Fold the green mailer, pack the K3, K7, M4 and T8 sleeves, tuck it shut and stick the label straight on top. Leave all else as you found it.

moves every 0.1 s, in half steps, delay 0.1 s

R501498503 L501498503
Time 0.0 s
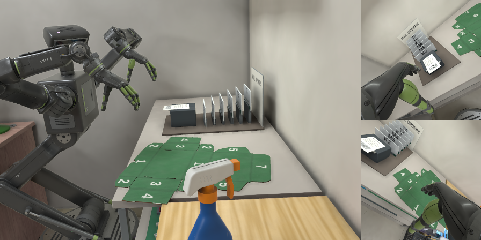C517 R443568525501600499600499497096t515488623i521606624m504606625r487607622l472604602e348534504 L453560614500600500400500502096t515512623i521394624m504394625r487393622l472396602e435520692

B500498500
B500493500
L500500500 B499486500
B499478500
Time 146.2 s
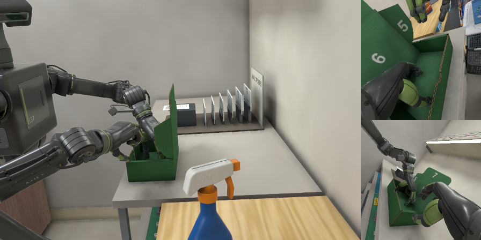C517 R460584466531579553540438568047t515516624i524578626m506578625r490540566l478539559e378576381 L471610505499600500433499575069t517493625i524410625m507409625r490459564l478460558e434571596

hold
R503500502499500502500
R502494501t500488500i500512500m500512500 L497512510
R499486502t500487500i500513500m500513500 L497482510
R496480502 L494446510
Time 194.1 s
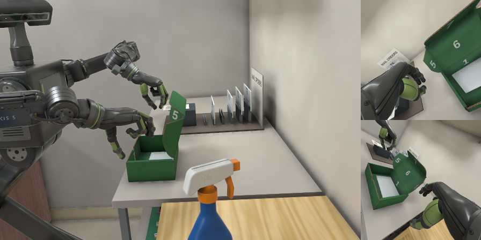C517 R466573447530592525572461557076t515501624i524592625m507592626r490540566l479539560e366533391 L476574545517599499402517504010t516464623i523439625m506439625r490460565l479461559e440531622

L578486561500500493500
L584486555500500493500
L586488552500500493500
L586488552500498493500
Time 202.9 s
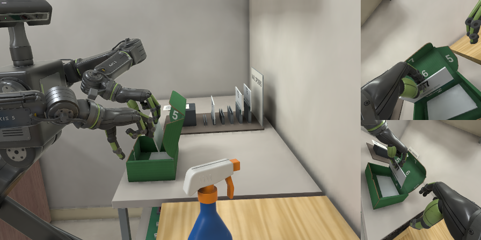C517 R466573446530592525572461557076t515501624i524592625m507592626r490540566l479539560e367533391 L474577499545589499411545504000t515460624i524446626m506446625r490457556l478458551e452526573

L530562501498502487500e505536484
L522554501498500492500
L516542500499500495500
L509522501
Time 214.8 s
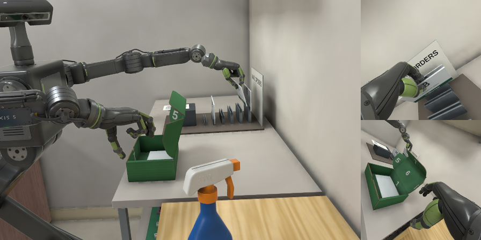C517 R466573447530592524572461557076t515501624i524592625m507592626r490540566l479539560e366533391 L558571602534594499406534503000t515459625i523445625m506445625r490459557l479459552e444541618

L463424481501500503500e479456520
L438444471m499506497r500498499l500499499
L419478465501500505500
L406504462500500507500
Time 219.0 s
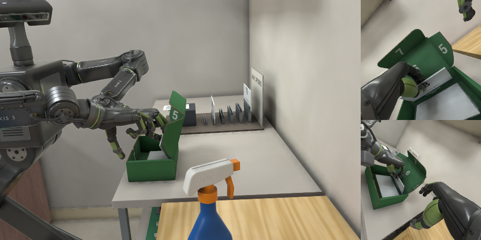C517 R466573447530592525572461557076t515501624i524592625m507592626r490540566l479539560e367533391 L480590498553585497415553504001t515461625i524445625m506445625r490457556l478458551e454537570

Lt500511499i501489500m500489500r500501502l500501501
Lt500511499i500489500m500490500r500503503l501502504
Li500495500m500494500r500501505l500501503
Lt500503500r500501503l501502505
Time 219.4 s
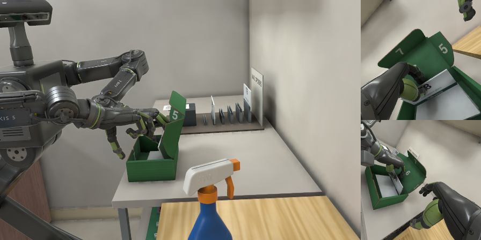C517 R466573447530592525572461557076t515501624i524592625m507592626r490540566l479539560e367533391 L480590498553585497415553504020t515470624i525435625m506435625r490458558l478459552e454537570

L496498502r500500502l500500503
L492494502501500503500r500500502l500500503
L485496503500500507500i499499500r500500502l500500502
L480502502501500510500r500500502
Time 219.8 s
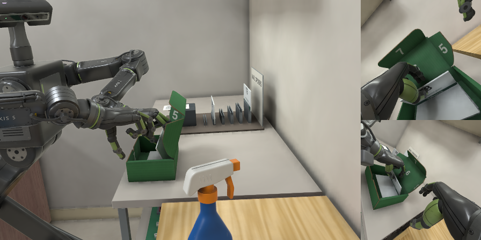C517 R466573447530592525572461557076t515501624i524592625m507592626r490540566l479539560e367533391 L480590498552585498415552504024t515473624i524435625m506434625r490459561l478460557e454537570

L477510503502500513500r500500502
L476516502501500514500r500500502l501500501
L477520503500500516500r500500502
L482522503500500523500e502508508
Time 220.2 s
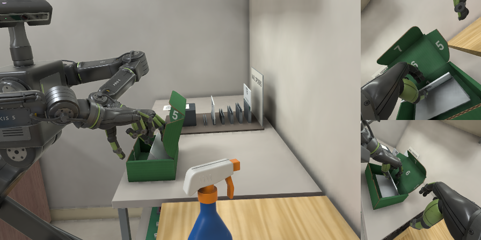C517 R466573447530592525572461557076t515501624i524592625m507592626r490540566l479539560e367533391 L475592498544590498410544504024t515473624i523434625m506434625r490459564l478460559e454538570

L487524502501500526500t500499500r500501501l500501501e503508511
L492526502502500529500e501512510
L492522502501500526500
L486516504502500524500
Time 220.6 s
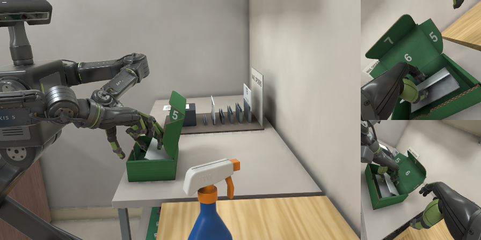C517 R466573447530592525572461557076t515501624i524592625m507592626r490540566l479539560e367533391 L471598498527596499404527504024t515473624i523434625m506434625r490460566l479461560e455541572

L485504503501500522500
L482502503501500522500
L484478504501500514500
L491440508
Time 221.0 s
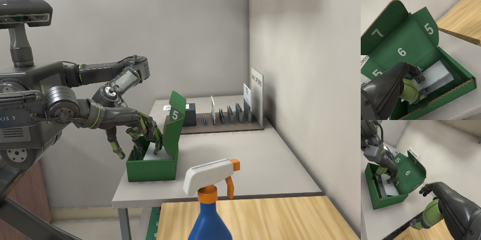C517 R466573447530592525572461557076t515501624i524592625m507592626r490540566l479539560e366534391 L468601499510600500401510504024t515472624i523434625m506434625r490460566l478461560e455543574

L494418515500500493500e497452510
L494420522497500477500e494446510
L497442521498500476500
L499474513499500486500
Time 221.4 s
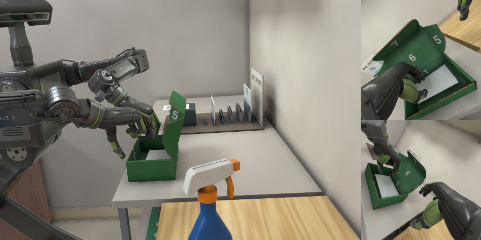C517 R466572447530592525572461557076t515501624i524592625m507592626r490540566l479539560e367533391 L467588501512599500401512504023t515472624i523434625m506434625r490460566l478461560e454534577

L500492504500500496500
hold
hold
hold
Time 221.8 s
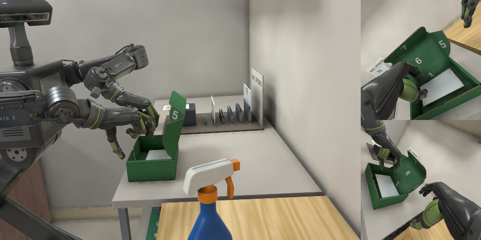C517 R466573447530592525572461557076t515501624i524592625m507592626r490540566l479539560e367533391 L467583503521598499402521504023t515472624i523434625m506434625r490460566l478461560e454532578

hold
L499500502
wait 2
L498498503
hold
B499499500
B493493500
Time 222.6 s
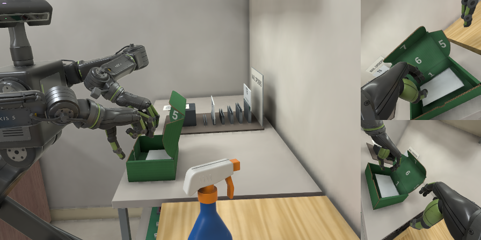C517 R466573447530592525572461557076t515501624i524592625m507592626r490540566l479539560e367533391 L467583503521598499402521504023t515472624i523434625m506434625r490460566l478461560e454532578

B483482500
B473472500
B468467500
B471469500
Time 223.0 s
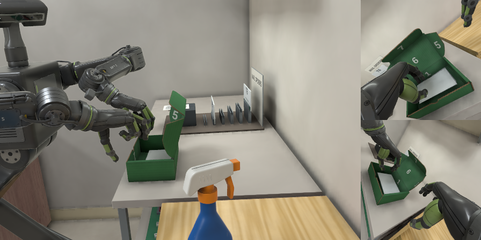C517 R461573441530592524573462557076t515501624i524592625m507592626r490540566l479539560e360532384 L461584497520598499402520504023t515472624i523434625m506434625r490460566l478461560e447532571

B480478500
hold
hold
hold
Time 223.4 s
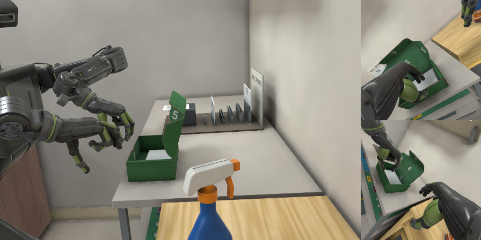C517 R448572429531592525572460557076t515501624i524592625m507592626r490540566l479539560e351533375 L449583485522598500402522505023t515472624i523434625m506434625r490460566l478461560e438532562

hold
hold
hold
hold
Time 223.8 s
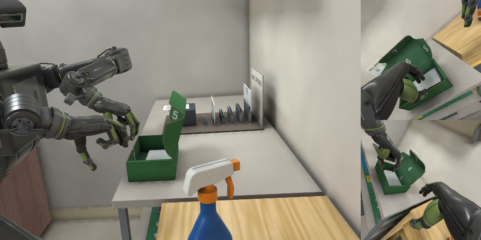C517 R451573432530592524572462557076t515501624i524592625m507592626r490540566l479539560e351533375 L452584488521598499402521504023t515472624i523434625m506434625r490460566l478461560e438532563

hold
hold
hold
R529490521508492498500 L511494529497512494500t500508500i500492500m500492500
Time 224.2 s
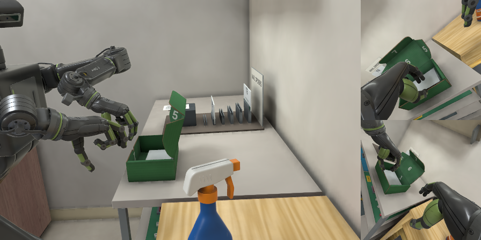C517 R451573431530592524572461557076t515501624i524592625m507592626r490540566l479539560e351533375 L452583487521598499402521504023t515472624i523434625m506434625r490460566l478461560e438532563

R559484539516484496500 L523492560494524487500t500520500i500481500m500480500
R573482549521480496500 L529492577491530483500t500525500i500476500m500476500
R575480550521480496500e613634528 L529492577491532483500t500518500e471504631
R575480550521478496500e612594542 L526492575494532483500e458506633
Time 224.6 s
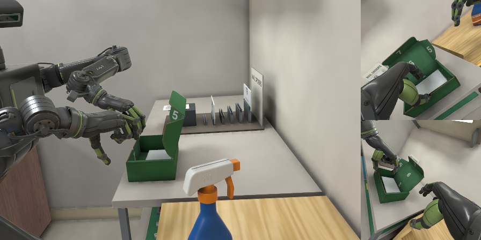C517 R461570438529589537566454559076t515501624i524592625m507592626r490540566l479539560e366556375 L456582497528596492406529517059t515490625i523416625m506416625r490460566l478461560e436533580

R571480548522478494500 L523490576494532483500e443514634
R570480550522478494500 L521490575491532483500e430524626
R571480548522480494500 L523490576491530483500e417524623
R572482547521480496500 L525492577491530483500
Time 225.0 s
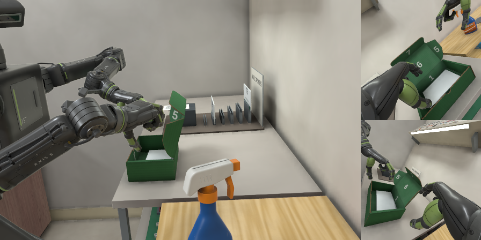C517 R477566449523580555555442561076t515501624i524592625m507592626r490540566l479539560e389572386 L462581513536591480417542537075t515498625i523408625m506408625r490460566l478461560e424536609

R570484547521482496500 L525492577491532483500
R558490552515488497500 L529488570490532485500
R542500555508492498500 L535484559488532489500
R528506555504496498500 L544476544486534496500
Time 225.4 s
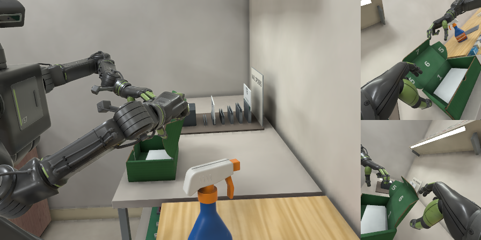C517 R491563461516571569545433558076t515501624i524592625m507592626r490540566l479539560e408577400 L468579529541585466433553552075t515499625i523408625m506408625r490460566l478461560e404540629

R519510550 L553468528482534499500
R510508531 L563460515480532502500e529410461
L566460510481530505500
L564460509483532506500e553456445
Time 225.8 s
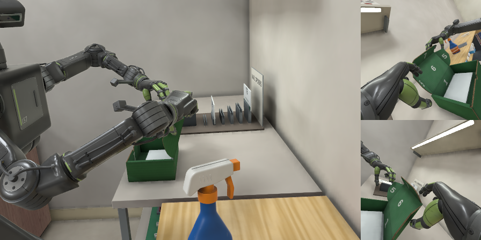C517 R496565471516570570544431558076t515501624i524592625m507592626r490540566l479539560e413578407 L479573536532578447447561559075t515499625i523408625m506408625r490460566l478461560e402529628

L563462507483532506500e558496448
L558472492485528505500e562520448
L554482474486522504500e564534445
L538494455490514501500e553538452
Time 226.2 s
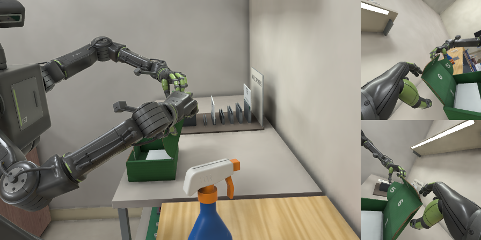C517 R496565471516569570544431558076t515501624i524592625m507592626r490540566l479539560e413578407 L493566536515572432458567562075t515499625i523408625m506408625r490460566l478461560e415525616

L519506447e537530464
L506506462
L499500486500498500500
hold
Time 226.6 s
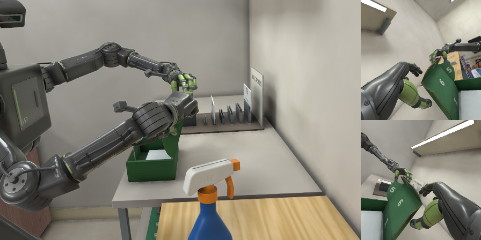C517 R496565471516569570544431558076t515501624i524592625m507592626r490540566l479539560e413578407 L499566526509569429462569562075t515499625i523408625m506408625r490460566l478461560e423530609

hold
R499498502
hold
L498498499
R498498499
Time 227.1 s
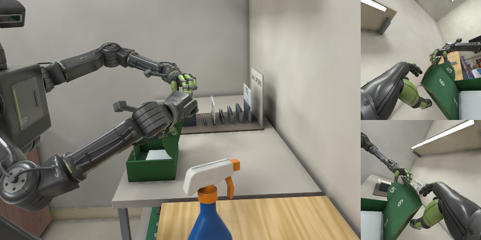C517 R496565471516569570544431558076t515501624i524592625m507592626r490540566l479539560e413578407 L498566526510569429461569561075t515499625i523408625m506408625r490460566l478461560e423530609

hold
L498498499
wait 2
R496494507501500503500 L493496492499500502500
R492492514 L487496483501500503500
R485494519500500500500 L482496480500500500500
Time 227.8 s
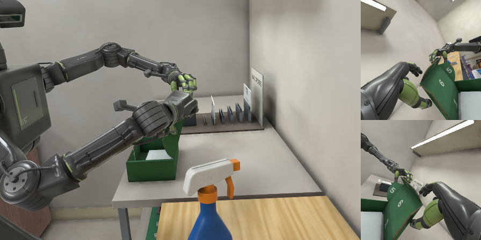C517 R496565471515569570544432558076t515501624i524592625m507592626r490540566l479539560e413578407 L498566525509569428461569561075t515499625i523408625m506408625r490460566l478461560e423530609

R477496519499500495500 L476498482500500496500
R476500525501500491500t501501500e486508492 L474500478501500491500
R474504529500500488500e485514494 L470504476500500488500
R465508521499500481500e475524490 L462508482497500482500
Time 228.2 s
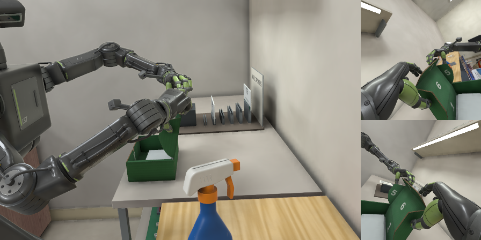C517 R492564476518569570541430558076t514501624i524592625m507592626r490540566l479539560e411579406 L494566520512569429464570562076t514499624i523408625m506408625r490460566l478461560e422530610

R454510512499500474500t502501501 L453510494496500475500
R448508507499500469500t503502501 L451508501497500468500t502499500
R449510505499500469500 L450510503497500468500
R451514504499500469500 L450514503497500468500t503498500
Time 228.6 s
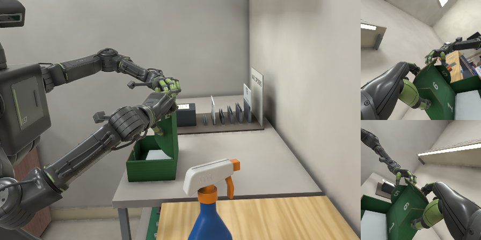C517 R483566478531565569527424559077t514500624i524592625m507592626r490540566l479539560e404585402 L485568519525565428478576561076t513499624i523408625m506408625r490460566l478461560e417536617

R454518503499498469500t502504501i500499500m500498500 L452518502496500470500
R456520504499498469500t501508501i500496501m500496500r500501498l500500498 L455520502496500470500
R459524504499500469500i500497500r500500497 L460524502496500470500t503498500i501501501
R459526504499500469500t502506500r500500497l500500497 L460526502497500468500
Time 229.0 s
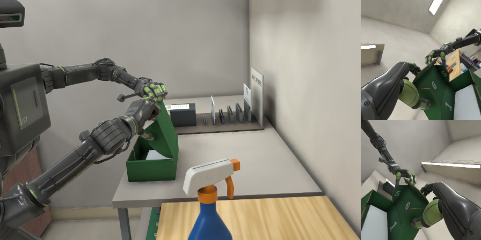C517 R474570478545557569509420560073t514503625i524591626m507589626r490540565l479539559e393593401 L475572519539556427496580560076t514499624i523407625m506408625r490460566l478461560e411548624

R460530505499500469500i499496500r500500497 L461528503497500468500
R463532504499498469500t502504500m500498499l501501498 L464532502499500469500t503498501
R466534503499498469500t502504500i500495500r500501497l501501498 L467534502499500469500i500502500
R470538504499500469500t502502500i500496500l500501498e453540529 L469536501496500470500
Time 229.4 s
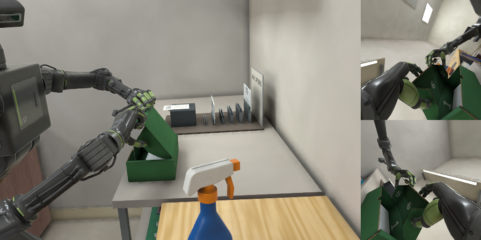C517 R466576479557545568491421560069t514506625i523590626m507588625r490540562l479540556e383602403 L468578520551546427514579560076t515498624i524407626m506408625r490460566l478461560e405559627

R473538503500500472500t502501500i500497500m500499500 L474536501497500473500
R484524500498500483500t502500500i500499500r500501500 L484524500498500483500i499502500
Rm500500501r500500502l500499501 L494508499500500493500
Rt501500500l501499502 Lt501499500i499502500
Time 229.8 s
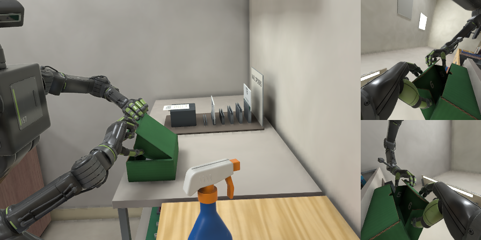C517 R462582479564536568478424561069t514505625i524590625m507589625r490541560l478541554e374610409 L464584520558536427527576558075t516498625i524408625m506408625r490460566l478461560e401567628

Rt501500500r500500502l501499502
Rt501499500i500499500r500500502l500500502
hold
Lt500499500
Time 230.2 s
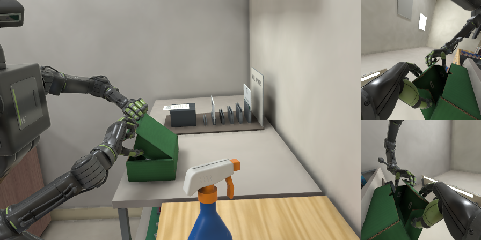C517 R462582479564536568478424561070t514504624i524590625m507589626r490541563l479540557e374610409 L463584520558536427527576559075t516498624i523408625m506408625r490460566l478461560e401567628

Rr500500501l501499501
Lt501500500m500499500
R499500497t501500500i500499500m499500500l500500501 L501494510501500503500t501512499i500493501m500488500
R501500491t500499500i500501500m500501500r500500499l499501499 L501486526504496509500t501514499i500492501
R499500490t500498500i500502500m500502500 L498484527507492516500t500512498i500494500
